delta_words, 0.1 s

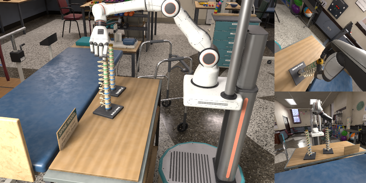R -191 532 1374, -2 100 0, 7 0 -100, 18, tips 24 39 154, 24 94 156, 9 62 105, -14 57 94, -30 56 85. Base. Camera 903, 0 48 88, 100 0 0

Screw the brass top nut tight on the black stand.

R near 1 ccw 7 tipright 1 close 7t500504500i500494500m499500500r500500500l500500500 B500500500
